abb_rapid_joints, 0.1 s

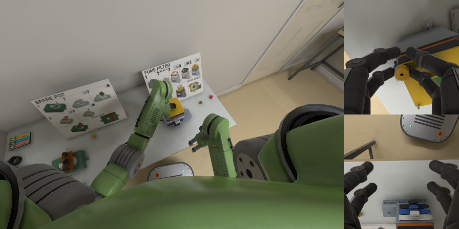R joints -3 -53 38 128 120 148 18, 233 -190 179, 0 0 -100, -26 97 0, 79, tips 18 -48 147, 18 47 146, -18 48 147, -18 -48 147. L joints -32 -13 62 56 131 133 -24, 433 -24 162, -1 0 -100, 99 -12 -1, 6, tips 19 13 145, 18 -9 144, -18 -17 147, -18 19 147. Torso joints 810. Base. Camera 93 -11 856, 44 -7 -89, -17 -99 0
T_ROB_R: MoveAbsJ [-2.7,-53.3,38.0,128.4,119.7,148.2,17.5], vmax, fine, tool0;
T_ROB_R: g_MoveTo 79.2;
T_ROB_R: Set_thumb [18.4,-47.8,146.9];
T_ROB_R: Set_index [18.4,47.4,146.4];
T_ROB_R: Set_middle [-18.4,48.4,147.0];
T_ROB_R: Set_ring [-18.4,-48.1,146.7];
T_ROB_L: MoveAbsJ [-32.0,-13.0,62.1,55.9,130.9,133.3,-24.0], vmax, fine, tool0;
T_ROB_L: g_MoveTo 6.2;
T_ROB_L: Set_thumb [18.5,12.9,145.0];
T_ROB_L: Set_index [18.4,-9.4,144.4];
T_ROB_L: Set_middle [-18.4,-17.2,146.6];
T_ROB_L: Set_ring [-18.4,18.7,147.0];
Set_torso [809.9];
Set_base [0.0,0.0,0.0];

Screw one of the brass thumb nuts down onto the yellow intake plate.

T_ROB_R: MoveAbsJ [-2.8,-53.4,38.1,128.5,119.7,148.3,17.5], vmax, fine, tool0;
T_ROB_R: g_MoveTo 79.6;
T_ROB_R: Set_thumb [18.4,-47.7,146.9];
T_ROB_R: Set_index [18.4,47.8,146.3];
T_ROB_R: Set_middle [-18.4,48.3,147.1];
T_ROB_R: Set_ring [-18.4,-47.7,146.7];
T_ROB_L: MoveAbsJ [-31.9,-12.6,65.0,51.2,132.9,130.0,-50.4], vmax, fine, tool0;
T_ROB_L: g_MoveTo 0.0;
T_ROB_L: Set_thumb [18.5,3.3,141.0];
T_ROB_L: Set_index [18.4,4.0,138.6];
T_ROB_L: Set_middle [-18.4,3.6,137.6];
T_ROB_L: Set_ring [-18.4,-4.2,138.0];
Set_base [0.2,0.0,0.0];
